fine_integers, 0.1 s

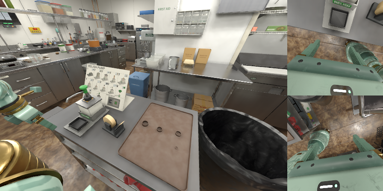R 354 -446 298, 0 0 -100, 0 -100 0, 110. L 175 576 150, 25 3 -97, 12 -99 0, 94. Base. Head 31 34. Camera 159 46 497, 71 43 -56, 52 -85 0
35439,-44596,29758,-31415,2,8,11000,17521,57572,14975,-31005,-1806,-3914,9419,0,0,0,5493,5933

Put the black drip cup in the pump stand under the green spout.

done
